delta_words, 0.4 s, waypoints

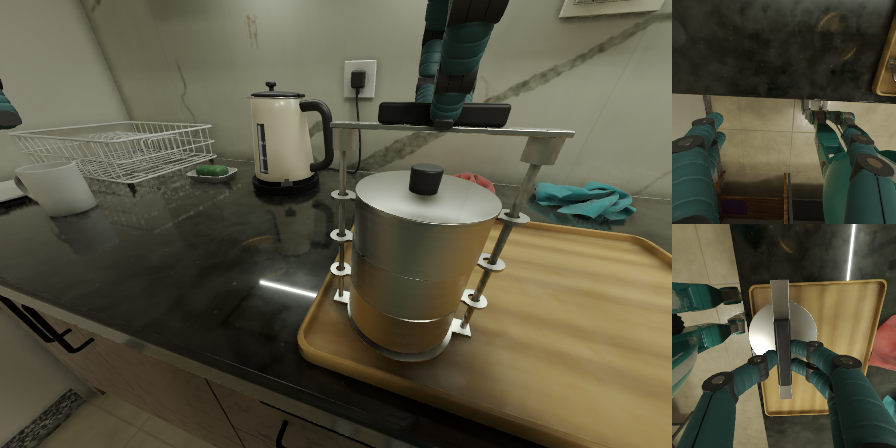R 72 4 169, 1 100 0, 31 -1 95, 9, tips 0 -14 145, 12 13 146, -12 13 147. L -276 4 173, 0 100 0, 95 0 -30, 126, tips 0 75 145, 12 -74 147, -12 -74 147. Base. Head 18 30. Camera 1069, 0 50 86, 100 0 0

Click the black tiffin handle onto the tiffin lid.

R down 8 close 9t500532480i500472485m500471484 L right 0 B500500500
